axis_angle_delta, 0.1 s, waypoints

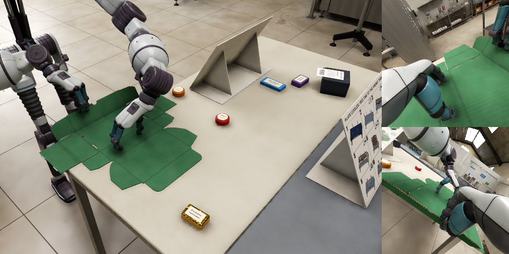R 484 -62 864, 31 2 -95, 95 8 31, 0, tips 22 42 152, 31 61 154, 7 60 152. L 715 -30 824, -15 -3 -99, -2 100 -3, 81, tips 21 -6 153, 30 -109 155, 6 -107 154. Base. Camera 1503 -544 1618, -52 57 -63, 74 67 0

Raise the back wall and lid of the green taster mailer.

right position: 1.8 0.1 3.3; rotation: -0.05 0.90 0.42 1.0; thumb: 0.2 2.5 -1.0; index: -0.3 -2.0 -0.9; middle: 0.0 -0.3 -0.2
left position: -0.1 0.1 -1.1; rotation: 0.60 0.80 0.03 2.3; gripper: 8.3; thumb: 0.0 0.0 0.0; index: 0.0 0.0 0.0; middle: -0.2 -0.7 0.3
base: 0.0 0.1 0.0
